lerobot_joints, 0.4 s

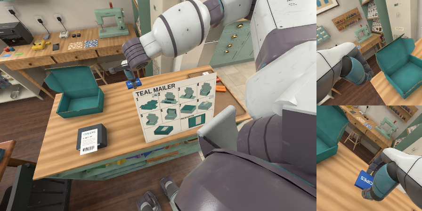R joints 114 56 -120 131 46 -72 97, 569 -199 185, 0 0 -100, 98 -18 0, 50, tips 20 19 153, 30 89 155, 6 89 155. L joints 66 50 -40 85 87 -67 -14, 785 296 280, 2 -24 -97, -78 61 -17, 0, tips 16 -53 152, 26 -62 154, 9 -56 79. Torso joints 558. Base. Head -36 56. Camera 100 -42 647, 45 -33 -83, -58 -81 0
{"right_j1.pos": 114.1, "right_j2.pos": 56.1, "right_j3.pos": -119.5, "right_j4.pos": 131.2, "right_j5.pos": 45.9, "right_j6.pos": -71.9, "right_j7.pos": 96.8, "right_grip.pos": 42, "right_thumb_x.pos": 20.4, "right_thumb_y.pos": 19.3, "right_thumb_z.pos": 153.4, "right_index_x.pos": 29.6, "right_index_y.pos": 89.4, "right_index_z.pos": 154.8, "right_middle_x.pos": 5.9, "right_middle_y.pos": 89.4, "right_middle_z.pos": 154.7, "left_j1.pos": 65.7, "left_j2.pos": 49.7, "left_j3.pos": -39.6, "left_j4.pos": 85.3, "left_j5.pos": 87.3, "left_j6.pos": -67.1, "left_j7.pos": -14.3, "left_grip.pos": 0, "left_thumb_x.pos": 15.5, "left_thumb_y.pos": -52.8, "left_thumb_z.pos": 151.9, "left_index_x.pos": 25.6, "left_index_y.pos": -61.8, "left_index_z.pos": 154.2, "left_middle_x.pos": 9.0, "left_middle_y.pos": -55.6, "left_middle_z.pos": 78.5, "t1.pos": 558.5, "forward.pos": 0.0, "left.pos": 0.0, "turn_left.pos": 0.0, "pan.pos": -35.6, "tilt.pos": 56.0}

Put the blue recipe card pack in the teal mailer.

{"right_j1.pos": 110.4, "right_j2.pos": 39.4, "right_j3.pos": -114.9, "right_j4.pos": 123.5, "right_j5.pos": 50.8, "right_j6.pos": -81.2, "right_j7.pos": 111.1, "right_grip.pos": 29, "right_thumb_x.pos": 22.4, "right_thumb_y.pos": 38.1, "right_thumb_z.pos": 150.8, "right_index_x.pos": 29.7, "right_index_y.pos": 78.7, "right_index_z.pos": 152.7, "right_middle_x.pos": 6.1, "right_middle_y.pos": 84.1, "right_middle_z.pos": 153.0, "left_j1.pos": 65.6, "left_j2.pos": 49.7, "left_j3.pos": -39.5, "left_j4.pos": 85.4, "left_j5.pos": 87.4, "left_j6.pos": -67.0, "left_j7.pos": -14.2, "left_grip.pos": 0, "left_thumb_x.pos": 25.6, "left_thumb_y.pos": -85.6, "left_thumb_z.pos": 136.6, "left_index_x.pos": 32.1, "left_index_y.pos": -30.6, "left_index_z.pos": 137.6, "left_middle_x.pos": 9.0, "left_middle_y.pos": -55.6, "left_middle_z.pos": 78.4, "t1.pos": 558.7, "forward.pos": 0.1, "left.pos": 0.1, "turn_left.pos": 0.0, "pan.pos": -35.6, "tilt.pos": 56.0}
